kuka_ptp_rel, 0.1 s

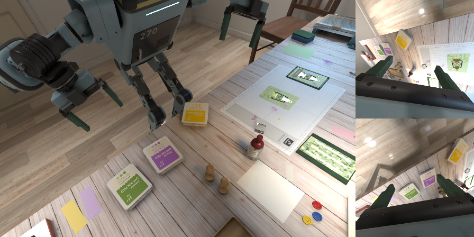R joints 25 75 30 121 94 -95 40, 416 -434 904, 27 25 -93, 18 94 30, 110. L joints 135 36 -85 104 -75 69 -136, 519 48 977, 13 -49 -86, 46 80 -38, 110. Torso joints 309. Camera 868 -485 1285, -55 39 -74, 65 75 -9

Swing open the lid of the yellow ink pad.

R: PTP_REL {A1 -1.39, A2 -4.27, A3 0.10, A4 1.57, A5 -0.97, A6 1.83, A7 2.54}
L: PTP_REL {A1 -2.84, A2 2.34, A3 0.28, A4 3.21, A5 -4.10, A6 -5.71, A7 -2.05}
